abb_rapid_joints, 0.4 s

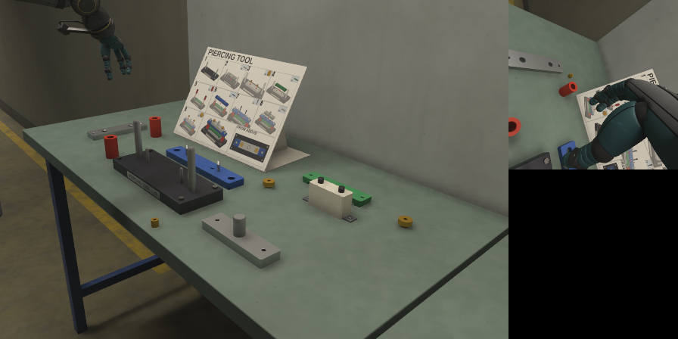R joints 51 10 47 95 15 48 -52, 521 -6 242, 5 -11 -99, 81 58 -2, 69, tips 13 -2 104, 20 80 106, 5 80 105. Torso joints 545. Base. Camera 14 -1163 500, 59 70 -40, 77 -64 2
MoveAbsJ [51.2,9.9,47.2,94.5,15.5,48.4,-51.8], vmax, fine, tool0;
g_MoveTo 69.2;
Set_thumb [12.7,-1.5,104.5];
Set_index [19.8,80.1,105.8];
Set_middle [5.2,80.4,105.3];
Set_torso [544.6];
Set_base [0.0,0.0,0.0];

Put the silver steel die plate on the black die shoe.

MoveAbsJ [50.9,10.3,47.1,94.3,15.1,48.4,-51.6], vmax, fine, tool0;
g_MoveTo 69.8;
Set_thumb [12.8,-2.2,104.9];
Set_index [19.8,80.8,106.0];
Set_middle [5.2,80.9,105.3];
Set_base [18.7,11.1,0.0];
